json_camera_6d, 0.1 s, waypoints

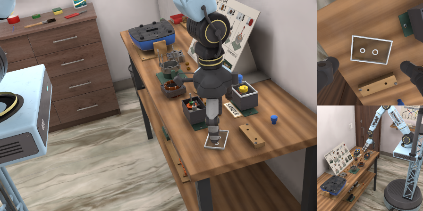R 163 44 926, 17 83 53, 23 -55 80, 101, tips 0 -64 176, 30 124 157, 0 61 178, -30 118 163. Camera 615, -16 -84 -51
{"arm": {"position": [0.163, 0.044, 0.926], "rotation": [-0.958, 0.013, 0.285, 0.231, -0.554, 0.800], "gripper": 0.101, "thumb": [0.000, -0.064, 0.176], "index": [0.030, 0.124, 0.157], "middle": [0.000, 0.061, 0.178], "ring": [-0.030, 0.118, 0.163]}}

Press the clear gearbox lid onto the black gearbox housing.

{"arm": {"position": [0.164, 0.049, 0.930], "rotation": [-0.944, -0.009, 0.329, 0.279, -0.552, 0.786], "gripper": 0.102, "thumb": [0.000, -0.064, 0.176], "index": [0.030, 0.124, 0.158], "middle": [0.000, 0.062, 0.178], "ring": [-0.030, 0.120, 0.160]}}
